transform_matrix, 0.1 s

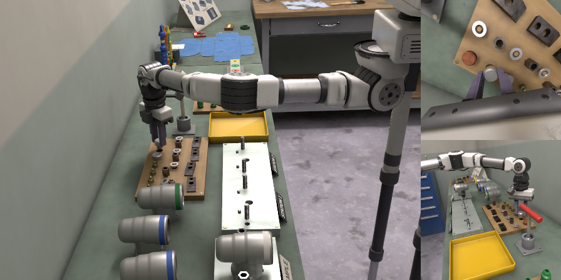R 847 -176 57, 0 -1 -100, -71 70 -1, 29. Base. Camera 600 1145 746, 6 -88 -46, -100 -4 -5
matrix: -0.704 -0.710 0.002 0.847 -0.710 0.704 -0.015 -0.176 0.009 -0.012 -1.000 0.057; gripper: 0.029
base: 0.000 0.000 0.000

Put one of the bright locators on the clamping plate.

matrix: -0.634 -0.773 -0.004 0.813 -0.773 0.634 -0.010 -0.165 0.010 -0.003 -1.000 0.097; gripper: 0.000
